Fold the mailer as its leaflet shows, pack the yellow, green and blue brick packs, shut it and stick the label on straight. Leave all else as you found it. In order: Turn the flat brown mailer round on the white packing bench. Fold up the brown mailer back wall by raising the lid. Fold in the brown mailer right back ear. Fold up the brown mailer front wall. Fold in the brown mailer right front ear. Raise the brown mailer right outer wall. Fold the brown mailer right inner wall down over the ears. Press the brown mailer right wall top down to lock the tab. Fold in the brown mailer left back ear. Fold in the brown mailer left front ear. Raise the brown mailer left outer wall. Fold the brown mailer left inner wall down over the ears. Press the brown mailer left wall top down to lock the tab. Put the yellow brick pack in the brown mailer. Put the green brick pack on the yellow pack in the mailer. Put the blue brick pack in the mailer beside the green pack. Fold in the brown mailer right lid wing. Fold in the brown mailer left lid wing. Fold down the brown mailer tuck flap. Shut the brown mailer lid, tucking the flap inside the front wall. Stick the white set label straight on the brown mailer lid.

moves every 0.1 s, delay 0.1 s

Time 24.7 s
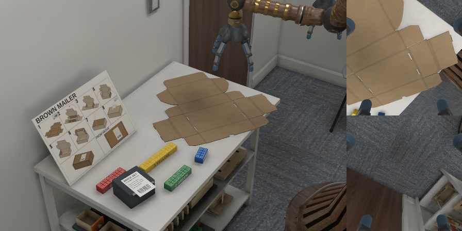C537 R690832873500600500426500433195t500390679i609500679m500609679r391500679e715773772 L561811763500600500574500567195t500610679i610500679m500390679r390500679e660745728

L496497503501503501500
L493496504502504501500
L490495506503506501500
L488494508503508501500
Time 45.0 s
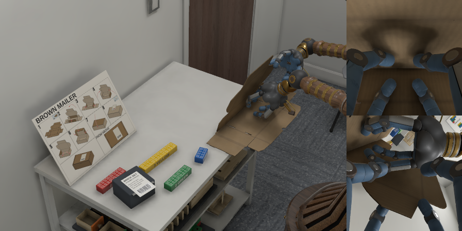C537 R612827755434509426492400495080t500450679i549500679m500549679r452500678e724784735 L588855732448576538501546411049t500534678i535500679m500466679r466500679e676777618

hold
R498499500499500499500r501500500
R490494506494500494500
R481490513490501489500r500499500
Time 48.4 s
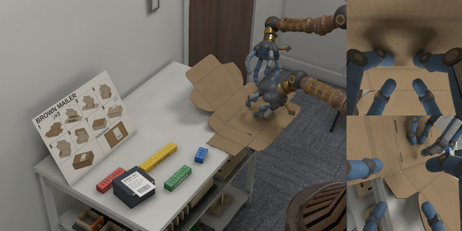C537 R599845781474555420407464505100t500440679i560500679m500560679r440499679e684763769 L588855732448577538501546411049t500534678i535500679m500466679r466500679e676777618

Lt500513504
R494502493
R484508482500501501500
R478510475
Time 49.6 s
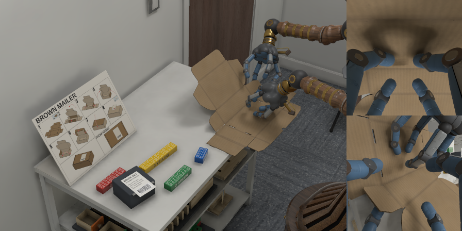C537 R596837762473555421407463506100t500440679i560500679m500560679r437500679e692773753 L588855732448577538501546411049t500534678i535500679m500466679r466500679e676777618

R501486475
R496490475r505501499
R492494474 Lt500513504
R497497489
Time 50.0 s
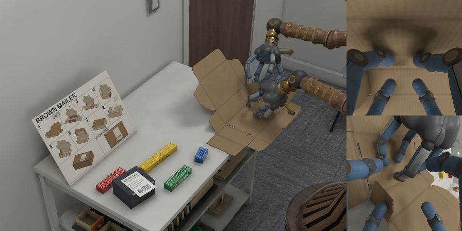C537 R595834752473555421407463506100t500440679i560500679m500560679r440500678e696776747 L588855732448577538501546411049t500534678i535500679m500466679r466500679e676777618

R510498513r503500500 Li505504501
R521497533r502500500 L499504494498500497500t500498502i495501500m500505500r505500500
R527496540500501501500 L497497490494500493500t500490501i488501500m500511500r511500500
R529497535500502504500r499500500 L493492488491500489500t500489501i487500500m500512500r512500500
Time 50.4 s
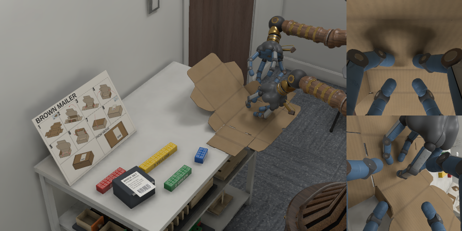C537 R602833764472555421408462507100t500440679i560500679m500560679r443500678e698776750 L588855730452581535504542409041t500530679i531500680m500470679r470500679e675778618

R529500526502504510500r498500500 L487491491490501487500t500496499i497500499m500503499r503500499
R527504518503506514500 L484494492489501485500t500486493i480500490m500519490r519500490
R524506511503507516500 L483495493488500485500t500497500i496500500m500502500r503500500
R522507506503508516500 L482495493488500485500t500498501m500500502
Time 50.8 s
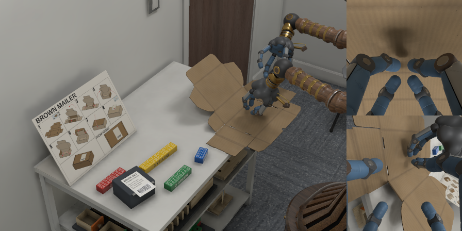C537 R612834773456550426417445512100t500440679i560500679m500560679r441500678e710780746 L582853726470593522510526404013t500517676i515500675m500484674r485500674e665782627

R523508501503508516500 L482496493488500484500t500503503i504500504m500496505r496500505
R526509492504507516500 L482497494488500484500t500490495i485500492m500514493r514500493
R530510479505507515500 L482499494488500484500t500500501i501500500m500501500r501500500
R532511468505507513500 L485504494490500487500t500503501i504500501r497500501
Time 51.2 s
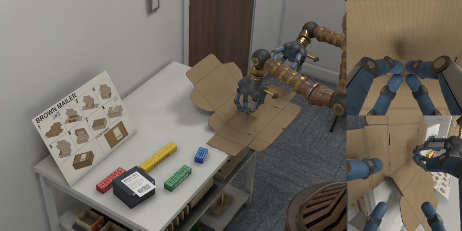C537 R623837770437542434434427516100t500440679i560500679m500560679r441500678e727784734 L575852723493600506514507401008t500514676i512500675m500487675r487500675e650785641

R532510461505505511500 L491512495493500492500i508500504
R531510457505504509500e552498463 L497515497t500502501m500497502
R529510456505504508500 L499511499499500499500
R528510456505504507500 L500507500
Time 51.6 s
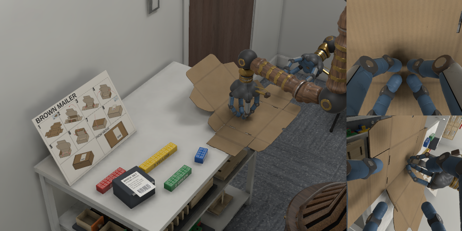C537 R636842753427538442446417514100t500440679i560500679m500560679r441500678e751783717 L572858721500600500514500401020t500520679i520500679m500480679r481500678e644785646

R525511456505504507500 L500505500
R514513456505505505500 L500506500
R497515456504505502500 L500508500
R482516458503505499500 L500509499
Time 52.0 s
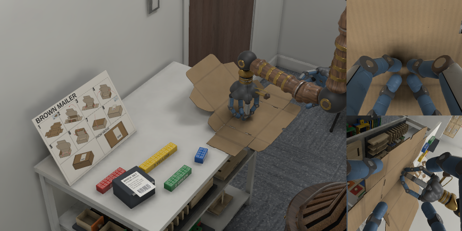C537 R642847734421537450453413511100t500440679i560500679m500560679r441500678e766778704 L572859722500600500514500401020t500520679i520500679m500480679r480500678e644785647

R472517461502505497500
R467515469502504497500
R465511481502503497500 Li500499500
R466507493
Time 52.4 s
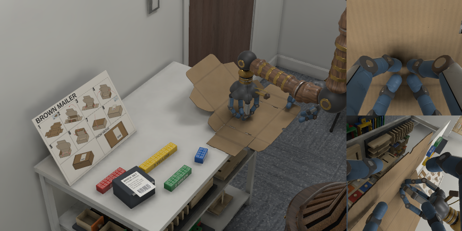C537 R629854721420541456450414511100t500440679i560500679m500560679r441500678e764778703 L572859722500600500514500401020t500520679i520500679m500480679r480500678e643785647

R467503503
R475500507
R488499504
hold
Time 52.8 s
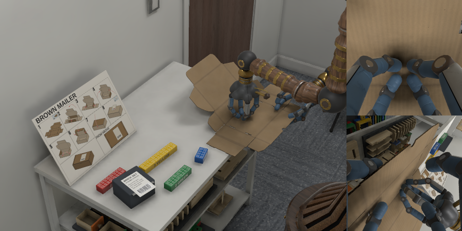C537 R618854722420541457450414511100t500440679i560500679m500560679r441500678e757781707 L572859722500600499514499401020t500520679i520500679m500480678r480500678e643785647

hold
Li500499501
Lr500500501
R500500501
hold
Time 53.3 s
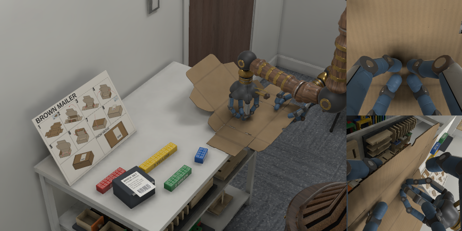C537 R619854722420541457450414511100t500440679i560500679m500560679r441500678e757781707 L572859722500600500514500401020t500520679i520500679m500480679r481500679e643785647

Lm499499501
R499500500 Lr499500501
hold
hold
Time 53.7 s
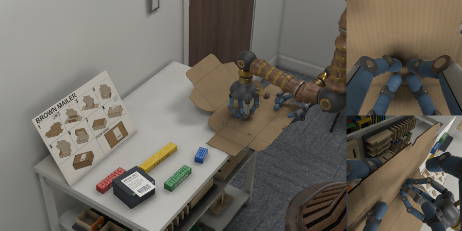C537 R618854722420541457450414511100t500440679i560500679m500560679r441500678e757781707 L572859722500600500514500401019t500520679i520500679m500481679r481500679e643785647

R501490501497501499500
R501480502495502498500
R498476504494503497500 Lr498499501
R494476506495503496500 Lt500501501i500498501
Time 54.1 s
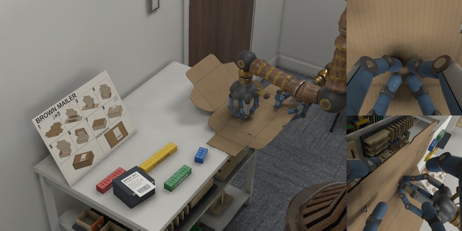C537 R618848724420541457448417518103t500438679i560500679m500560679r441500678e758780706 L572859722500600500514500401019t500519679i520500679m500481679r481500679e643785647

R490477507497503495500
R486478509499504494500t500505499 Lt500501501
R483481511500505493500t500508499 L501510499m499499501
R481485512500505493500t500510499 Lt500502501i501499501
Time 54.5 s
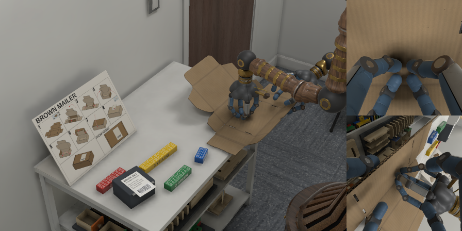C537 R614840727421547460442422523107t500434679i560500679m500560679r441500678e757781707 L572858722501600500514499401019t500519679i519499679m500480679r480500679e643785647

R479488513500504493500t500511498
R478492513501504494500t500512498
R476496514502504494500t500513498 Lr499500500
R477500513503503493500 Lt500503501i502500501m501499500
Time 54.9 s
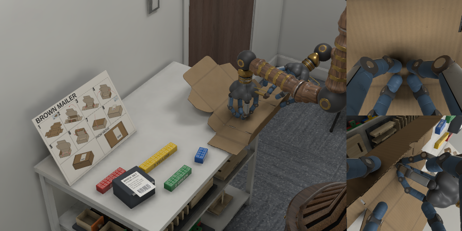C537 R605837733425556465435428525103t500438679i560500679m500560679r441500678e750783711 L572859722500600500514500401019t500519678i519499679m499480679r480500679e643785647

R477503513504502493500t500511498
R482505512503502495500 Li503500501
R500500504501500501500t500508499 Lt500503502m502499501
R520495495499498507500
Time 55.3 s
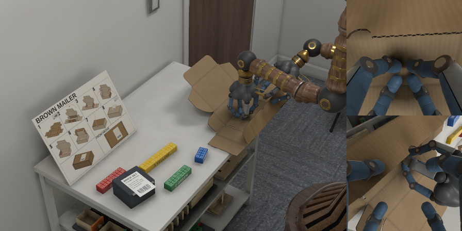C537 R599838737428561468431432525095t500446678i560500679m500560679r441500678e744784715 L572859722500600501514501401019t500519678i519499678m499480679r480500678e644785646

R531496491497497509500t500502500 Li503501502
R534500491497497509500t500499500 Lm502499501
R534506494499496509500t500497501 Lt500504502r499500501
R533511499500495509500t500496501 Li503502502
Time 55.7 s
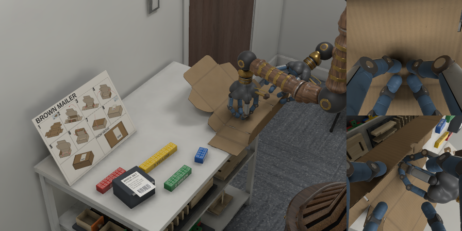C537 R613838734422551463439425524094t500446678i560500679m500560679r441500678e755781708 L572859722500600501514501401019t500519678i519499679m499480679r480500679e644785647

R531511510501493510500t500495501 Lm503500501
R529508520502491510500t500495500 Li504502502
R523504526502491510500t500497500 Lt500505503
R515500526502492509500 Li504502502
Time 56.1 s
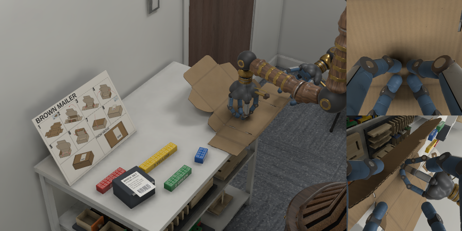C537 R625841741420540454449416516100t500441679i560500679m500560679r441500678e756781709 L572859722500600501514501401019t500519679i519499679m499480679r480500679e643785647

R501495522501493508500
R487490517501492508500 Li504503502m503499501r499500501
R478488511502491508500 Lm503499501
R475489506502491509500 Lt500506503
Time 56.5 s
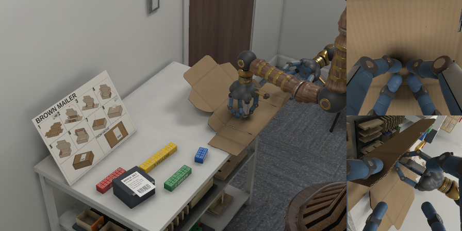C537 R622837749422531446458409509101t500440679i560500679m500560679r441500678e747784717 L572859722500600500514500401018t500519679i519500679m500481679r480500679e643785647

R474491499501493507500
R474493493501496504500 Li505503502m502498501
R476495487
R479497484t500502500 Lt500507503
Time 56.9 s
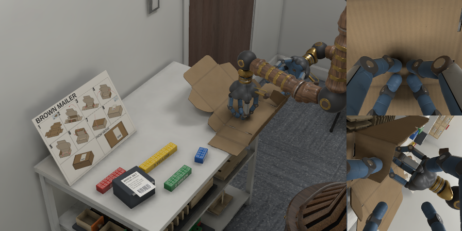C537 R611834746424526440465407505101t500440679i560500679m500560679r441500678e739785723 L572859722500600500514500401018t500519679i520500679m501481679r480500679e644785647

R487499488
Lm502497501
hold
Li505502502
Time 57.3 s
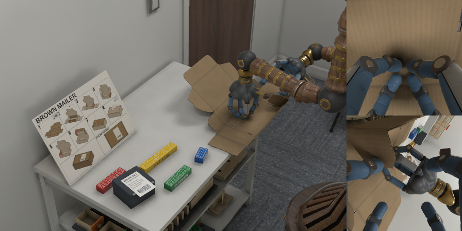C537 R608834743424526441464407505099t500441679i560500679m500560679r441500678e739785723 L572859722500600500514500401018t500519679i520500679m501481679r480500679e644785647

Lt500508503m501497501
Li505501502
Rt500499500 Lm500497501
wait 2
R513498512t500499500
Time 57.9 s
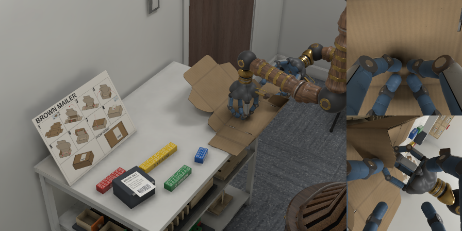C537 R608834743424526441465407505099t500441679i560500679m500560679r441500678e739785723 L572859722499600500514500401020t500519678i520500678m501480678r481500679e644785647

R526496525t500499500 Li504501503m499497502
R536495530500501499500t500499501
R539496529501502499500
R540500524505505500500 Lm498497501
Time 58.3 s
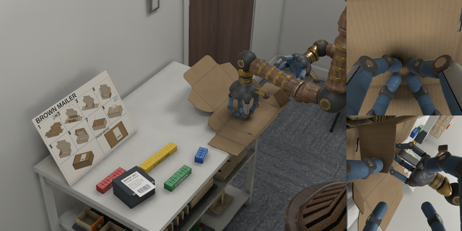C537 R619832754423527442464407505101t500440679i560500679m500560679r441500678e742784721 L572859722500600500514500401020t500520679i520500679m501480679r480500679e644785646

R538504518509508501500t500501499
R533507513512510502500
R529508509514511504500
R528508508515511504500
